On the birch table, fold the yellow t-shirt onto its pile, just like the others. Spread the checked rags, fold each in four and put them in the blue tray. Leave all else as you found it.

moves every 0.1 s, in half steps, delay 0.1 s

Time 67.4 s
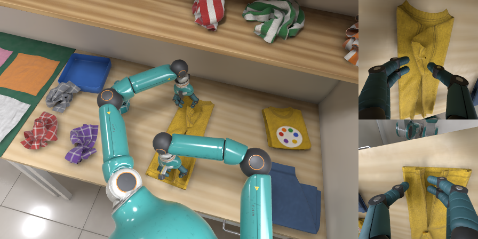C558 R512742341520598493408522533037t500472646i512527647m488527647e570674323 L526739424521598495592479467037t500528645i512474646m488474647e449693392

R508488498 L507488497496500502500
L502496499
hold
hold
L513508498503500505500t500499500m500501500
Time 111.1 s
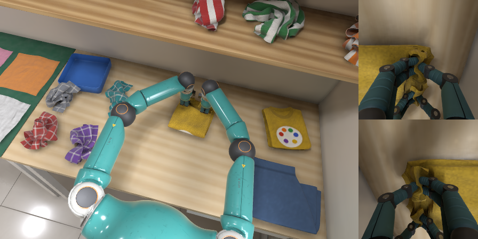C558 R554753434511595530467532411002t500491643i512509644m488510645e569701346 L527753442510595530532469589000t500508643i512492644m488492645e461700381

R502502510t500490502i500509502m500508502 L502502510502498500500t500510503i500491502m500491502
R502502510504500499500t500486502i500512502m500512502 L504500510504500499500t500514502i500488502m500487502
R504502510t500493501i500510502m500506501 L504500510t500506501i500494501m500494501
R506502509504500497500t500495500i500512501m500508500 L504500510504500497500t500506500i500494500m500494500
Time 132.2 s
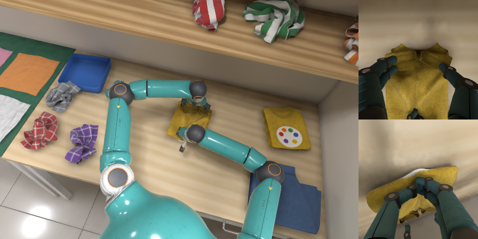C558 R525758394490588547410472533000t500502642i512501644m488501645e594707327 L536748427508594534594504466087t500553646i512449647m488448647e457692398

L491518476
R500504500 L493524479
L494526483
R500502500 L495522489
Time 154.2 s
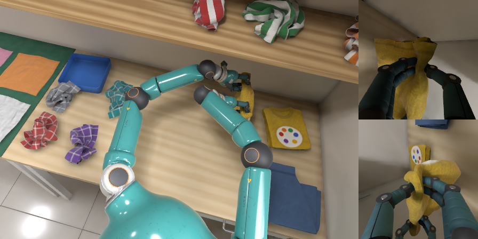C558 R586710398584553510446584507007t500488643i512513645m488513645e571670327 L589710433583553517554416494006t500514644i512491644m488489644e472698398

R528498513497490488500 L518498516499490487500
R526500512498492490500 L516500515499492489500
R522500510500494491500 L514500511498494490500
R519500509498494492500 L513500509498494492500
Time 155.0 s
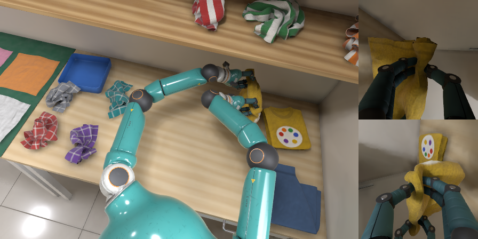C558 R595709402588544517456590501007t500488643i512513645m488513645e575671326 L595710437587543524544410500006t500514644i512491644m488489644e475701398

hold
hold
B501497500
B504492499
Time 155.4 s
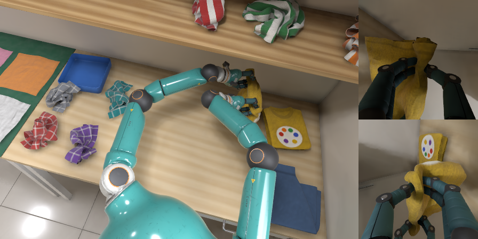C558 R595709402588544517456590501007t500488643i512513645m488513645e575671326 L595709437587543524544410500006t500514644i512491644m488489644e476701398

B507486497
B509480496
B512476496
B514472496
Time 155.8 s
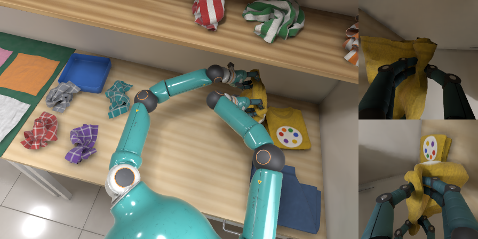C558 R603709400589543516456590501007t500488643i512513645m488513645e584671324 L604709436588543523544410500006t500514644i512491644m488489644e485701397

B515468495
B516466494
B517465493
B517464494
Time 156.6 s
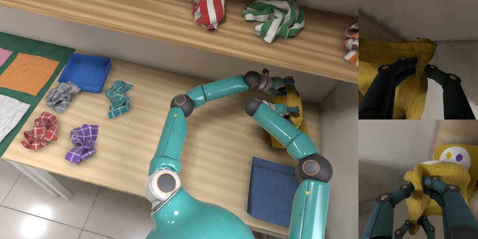C558 R640710391589544513456590503007t500488643i512513645m488513645e618671316 L642709427588543520544410498006t500514644i512491644m488489644e522701392

B511476496
B509480497
B507485498
B505491499
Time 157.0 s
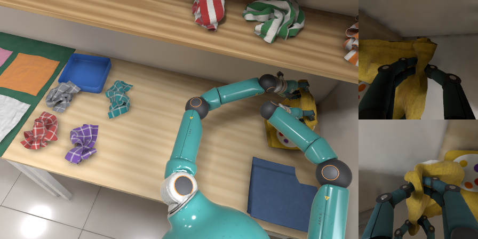C558 R653710388589543512456590503007t500488643i512513645m488513645e628671314 L655709423588543519544410498006t500514644i512491644m488489644e534701390

hold
hold
R497498499
hold
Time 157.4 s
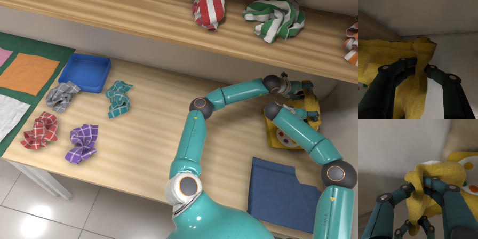C558 R654709388589543512456590503007t500488643i512513645m488513645e629671314 L656709423588543519544410498006t500514644i512491644m488489644e534701391

hold
hold
hold
E500498
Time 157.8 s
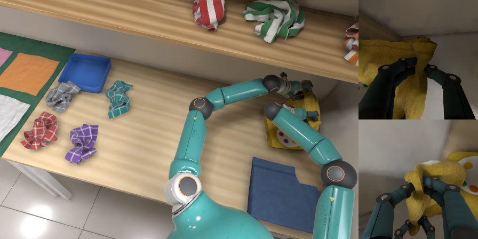C558 R654709388589543512456590503007t500488643i512513645m488513645e629671314 L656709423588543519544410498006t500514644i512491644m488489644e534701391

E496481
E488452
E481422
E477404
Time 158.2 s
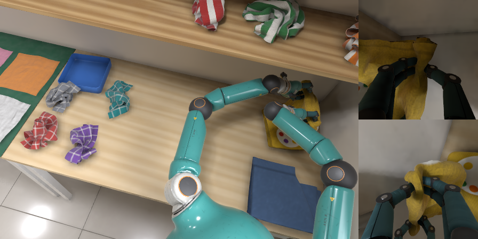C558 R654709388589543512456590503007t500488643i512513645m488513645e630671314 L656709423588543519544410498006t500514644i512491644m488489644e535701391

E478409
E484435
hold
hold
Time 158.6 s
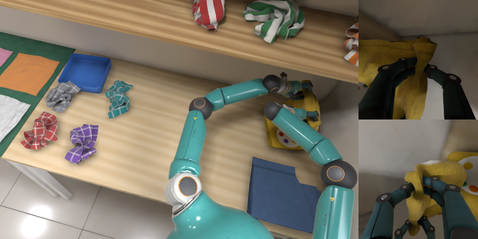C558 R654709388589543512456590503007t500488643i512513645m488513645e630671314 L656709423588543519544410498006t500514644i512491644m488489644e535701391

hold
hold
hold
hold
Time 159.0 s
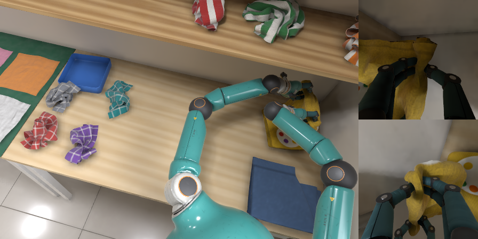C558 R654709388589543512456590503007t500488643i512513645m488513645e629671314 L656709423588543519544410498006t500514644i512491644m488489644e535701391

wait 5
R504500499 L504500499
R510500500 L512500499
R514500500 L514500500
R516500499 L514500500
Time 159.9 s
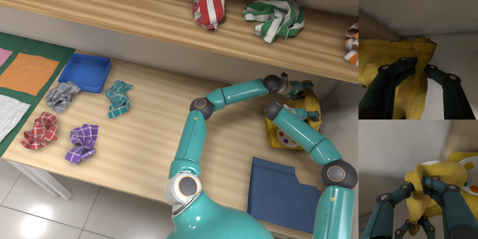C558 R655709388589543512456590503007t500488643i512513645m488513645e630671313 L657709423588543519544410498006t500514644i512491644m488489644e536701390

R516500499 L516500499
R516500499 L516500499
R516502499 L516500499
R516502499 L517500500
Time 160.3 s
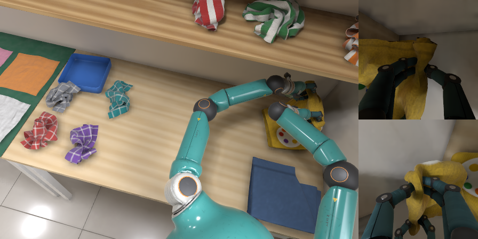C558 R659709388589543512456590503007t500488643i512513645m488513645e633671313 L661709423588543519544410498006t500514644i512491644m488489644e540701389

R518500497 L519502499
R519500499 L519500499
R519500499 L518500497
R517500500 L517500500
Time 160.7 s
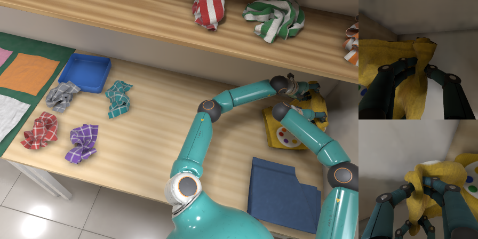C558 R663710387589543512456590503007t500488643i512513645m488513645e635671312 L665710423588543519544410498006t500514644i512491644m488489644e545701387

R516500499 L517502500
R516502499 L516502499
R516502499 L516502499
R514504500 L516504499
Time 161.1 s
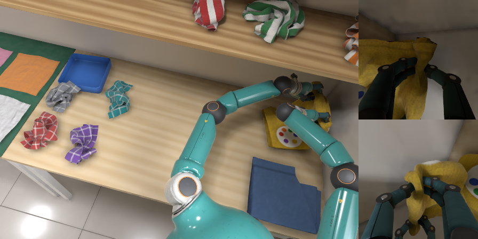C558 R667710387589543512456590503007t500488643i512513645m488513645e637671311 L669710422588543519544410498006t500514644i512491644m488489644e549701386

R513510498 L514510500
R513516498 L513516498
R512520499 L512520499
R510522500 L510522500
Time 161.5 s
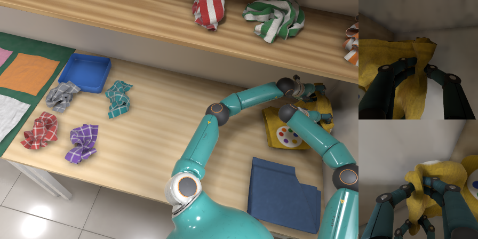C558 R670712387589543512456590503007t500488643i512513645m488513645e639673311 L672712422588543519544410498006t500514644i512491644m488489644e552702384

R507522500 L507522500
R503522498 L503522500
R499522498 L498520501
R496520501 L496522501
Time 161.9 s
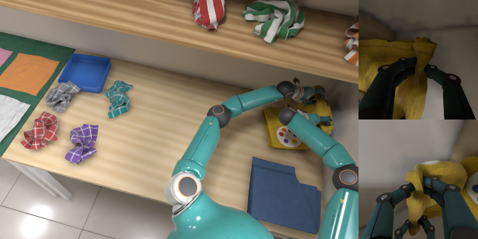C558 R671717387589543512456590503007t500488643i512513645m488513645e640675311 L673717422588543519544410498006t500514644i512491644m488489644e552705384

R493520500e492502503 L494522502
R493520500e495506503 L493520500
R488518501e495510506 L490518500
R486518500e493508505 L488518501
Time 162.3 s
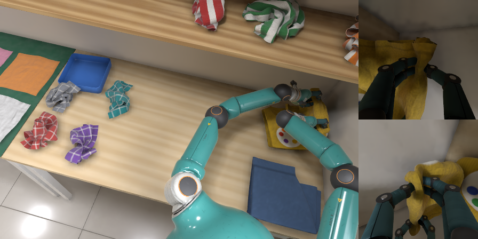C558 R670722387590543512456590503007t500488643i512513645m488513645e639677313 L672722422589542519544410498006t500514644i512491644m488489644e550707385

R483514500498500501500 L484514501
R478514500 L477510502500500500500
R474512501 L472512502
R471512501501500502500 L471512503500500503500
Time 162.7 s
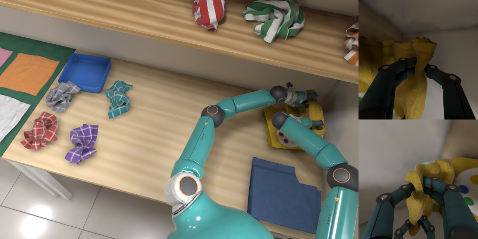C558 R666725387589544512456590502007t500488643i512513645m488513645e638678314 L668724422588543519544410497006t500514644i512491644m488489644e546708387

R471512501 L471512501
R471514501 L474512501
R472514502498500501500 L474516501
R474516501 L474516501
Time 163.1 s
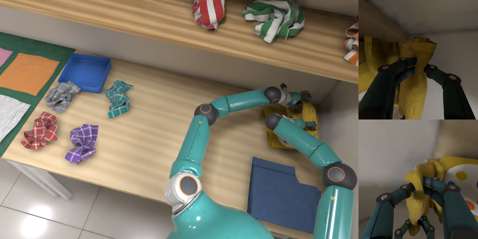C558 R659728387589544512455589503007t500488643i512513645m488513645e634680316 L662728423588544519545411497006t500514644i512491644m488489644e538710390

R476518500 L475516503500500503500
R476518500501500502500 L477518502
R477518502 L477518502
R476520500 L476520500
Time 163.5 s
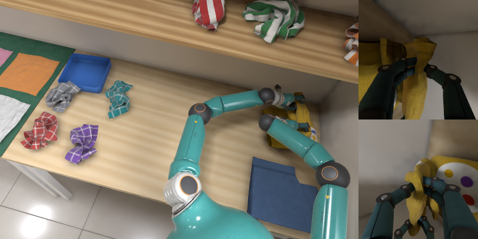C558 R654732388588546512454589503007t500488643i512513645m488513645e631683317 L656732423587545519546411498006t500514644i512491644m488489644e533711391

R477518502 L477520502
R478516500 L480518502
R481518501498500501500 L481516501
R483518500 L484516501500500503500
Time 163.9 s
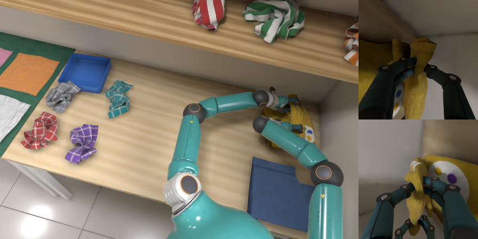C558 R649736388588546512454589503007t500488643i512513645m488513645e629686319 L651736424587545519546411498006t500514644i512491644m488489644e528713392

R484516499501500502500 L486516500
R486514500501500502500 L486516500
R488514501 L487516502
R488514501 L488514501501500502500
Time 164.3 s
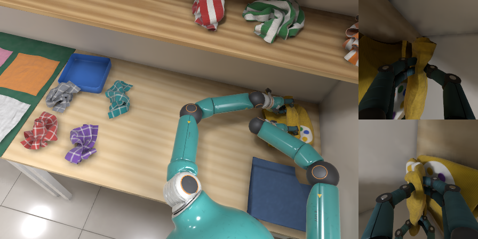C558 R646739388587547512452588503007t500488643i512513645m488513645e627688320 L648739424587546519548412498006t500514644i512491644m488489644e525714392

R488514501500500503500 L488512501
R490512500e491504504 L488512501
R490512500e490502502 L491512501498500501500
R490512500 L493512500500500503500
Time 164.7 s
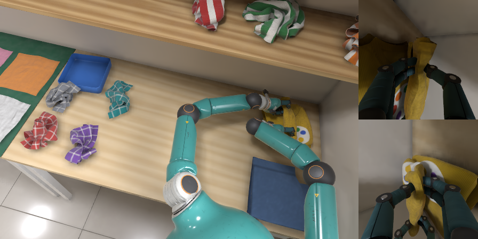C558 R644742388587548512451587503007t500488643i512513645m488513645e625689320 L646742424586547519548412497006t500514644i512491644m488489644e523715392

R493510500 L493510500
R494510499501500502500 L493510500
R494508499 L494508502
R496508501 L496508501498500501500
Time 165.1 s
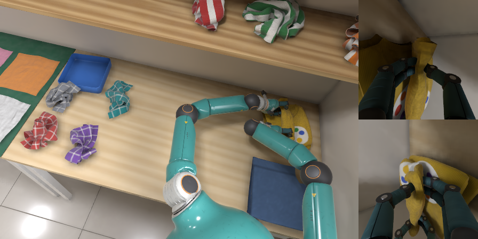C558 R642744388587549512451587503007t500488643i512513645m488513645e625690320 L644744424586548519549413497006t500514644i512491644m488489644e522715392

R496504501498500501500
hold
R500500500
Ri500481491
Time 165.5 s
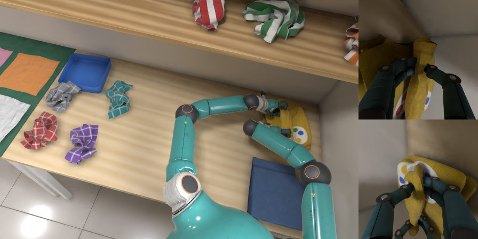C558 R642745389586549512450587503007t500488643i512513645m488513645e624691321 L644745424585549519550413497006t500514644i512491644m488489644e522716392

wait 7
R497498500 L498498501
R494498499t500523487i500482492m500482492 L496498501t500476487i500515494m500516493
R493496500t500520490i500484494m500484494 L493496500t500479489i500512495m500514494
R493496500t500519490i500485494m500485494 L493496500t500481491i500511496m500512496
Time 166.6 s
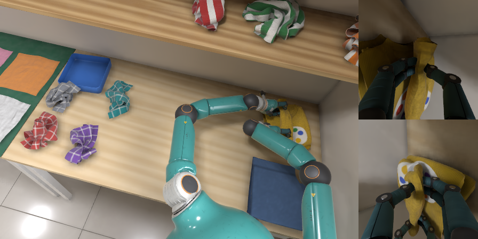C558 R641745389586549512450587503007t500488643i512513645m488513645e624691321 L643745424585549519550413497007t500514644i512491644m488489644e521715392

R496496501t500514494i500489496m500489496 L494496502t500485494i500507498m500508498
R498496501t500501499i500499499m500499499 L498496501t500497499i500497501m500499501
R500494500t500493501i500506501m500506501 L500494500t500505501i500491502m500493501
R500494500t500492501i500507501m500507501 L500494500t500506501i500491502m500493501
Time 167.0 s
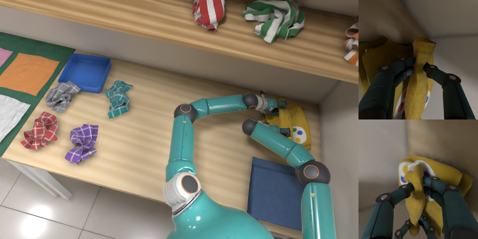C558 R640744389586549512450587503013t500485644i512515646m488515646e623690321 L642744424585549519550413498013t500516645i512486646m488485646e520715392

R502494499t500489501i500510501m500510501 L500492500t500510500i500488501m500490500
R503492500t500491502i500507501m500507501 L503492500t500507500i500494500m500493500
R503492500t500492500i500507500m500507500 L503492500t500508500i500493500m500492500
R503492500t500496500m500504500 L502492499t500504500i500496500m500496500
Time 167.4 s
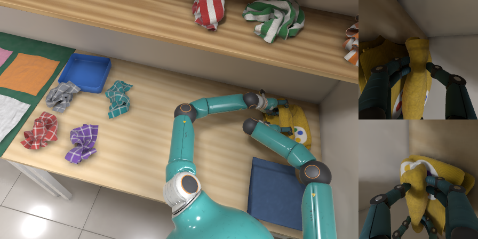C558 R641742389586549512450587503034t500474646i512524647m488524647e624689320 L643742424585549519550413498032t500525645i512476646m488476646e521714392

R502492499t500495500i500506500m500505500 L502492499t500506500i500494500m500494500
R500492500i500504500m500504500 L503492500t500504500m500497500
R500494500t500495500i500505500m500505500 L503494500t500505500i500494500m500495500
R500496500m500504500 L500496500
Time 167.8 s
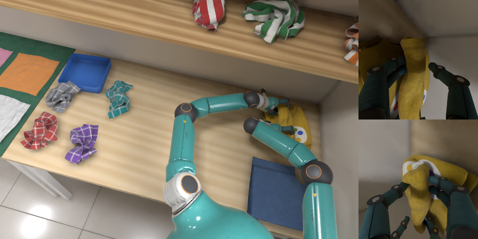C558 R641741389586549512450587503044t500469646i512530647m488530647e624688320 L643741424585549519550413498044t500531645i512470647m488470647e521713392

Rt500497500i500504500m500504500 L500498500501500502500t500504500i500496500m500496500
R498498501t500497500i500503500m500503500 L497498500t500503500i500497500m500497500
R493500500500500503500 L493500500501500502500
R486500500501500504500t500498500i500502500m500502500 L487500502501500504500t500502500i500498500m500498500
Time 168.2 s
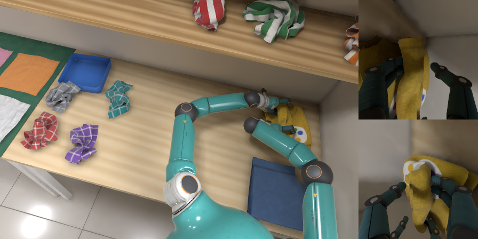C558 R640740389586550512449586503051t500465646i512534647m488534647e624688320 L642740424585549519551414497051t500535645i512466647m488466647e520713392

R480500502502500506500 L481500501500500507500
R477500502501500509500t500499500 L476500500501500509500
R474500501500500510500t500499500i500501500m500501500 L472500502501500509500t500501500i500499500m500499500
R472498502501500512500 L472498502501500512500e484478501
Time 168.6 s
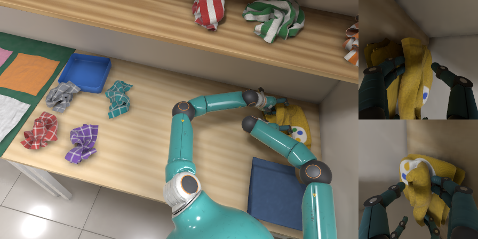C558 R635740389583555512444583503054t500464645i512535647m488535647e623688320 L637740424582554520556417496054t500536645i512465646m488465647e517711393

R470498502501500512500 L471498501501500512500
R471498501501500512500 L471498501501500512500
R471498501500500510500 L471498501501500512500
R470496502500500510500 L471494503501500512500
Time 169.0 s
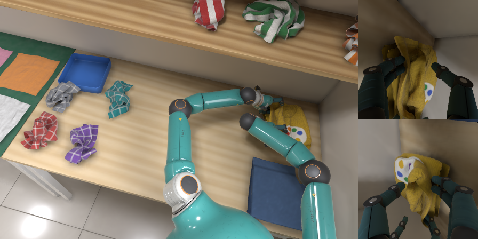C558 R629740389578562513438578504054t500464645i512535646m488535647e621687320 L631740425577561520563422496054t500536645i512465646m488465647e514707393

R468492503501500512500e486490500 L468490503501502512500
R465486502502500513500 L465488502501502512500
R467482501502500513500 L467484501499500513500
R471482501499500513500 L470482502500500514500
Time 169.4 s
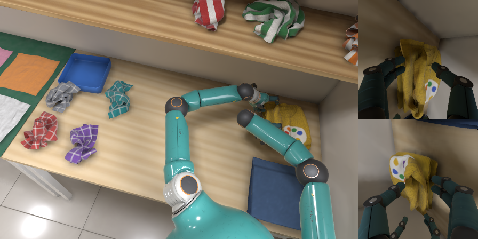C558 R621738390572568513431572504054t500464645i512535646m488535647e619685320 L623738425571567520569428495054t500536645i512465646m488465647e510703392

R477482502500500514500 L478480500500500514500
R484482501500500514500 L484482501500500514500
R494480502502500513500 L493482500500498514500
R501480502503500515500 L500482500503498515500
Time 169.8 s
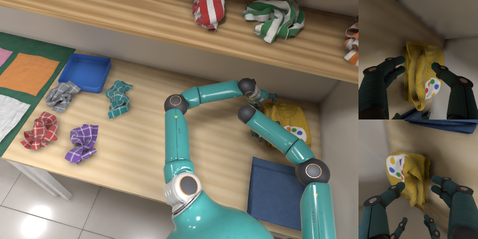C558 R617734390564575514424564505054t500464645i512535646m488535647e619683320 L620734425563574521577436495054t500536645i512465646m488465647e511699392

R507480500503498515500 L507480500505498514500
R510478498505496514500 L510478498505496514500
R512478499508496514500 L513478498506496515500
R514476500509496516500 L516476499509496516500
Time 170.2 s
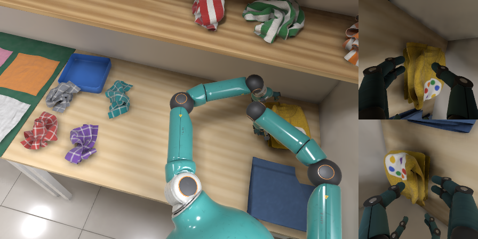C558 R619730390555581518417555505054t500464645i512535646m488535647e627679317 L621729425555580525583445495054t500536645i512465646m488465647e518695392

R518476497509496516500 L519476499510494515500
R520476498510496515500e547478477 L522476497510494515500
R525476497509496513500 L522476497509496513500
R525478497508496511500 L522478497508496511500
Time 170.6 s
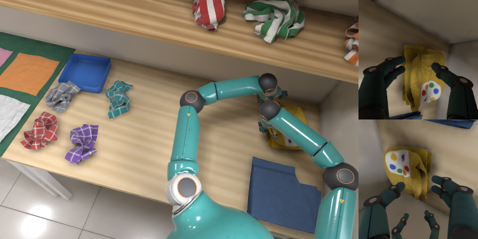C558 R623724390545585526411546506054t500464645i512535646m488535647e637675312 L625724425545583533589455494054t500536645i512465646m488465647e527690391

R514488500506496508500 L515488497506496508500
hold
L500500503
hold
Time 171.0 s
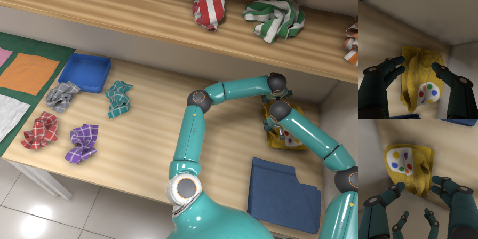C558 R625723390542586529409542505054t500464645i512535646m488535647e641674311 L627723425541584536591458495054t500536645i512465646m488465647e531689390

R504500499 L503500500
R520502498495502496500 L521502495498502497500
R539504497493504493500 L539504492494504492500
R548506498491506491500 L548508491491504491500
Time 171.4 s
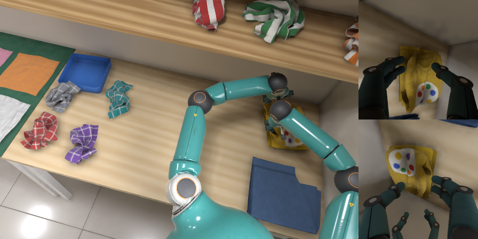C558 R628723389544586527410544505054t500464645i512535646m488535647e641674311 L630723424543584534590456494054t500536645i512465646m488465647e532689389

R549504500491506491500 L549508493491504491500
R546506500491504491500 L548508491494504492500
R545508498491504491500 L545508491494504492500
R545510498491504491500 L541508493494504492500
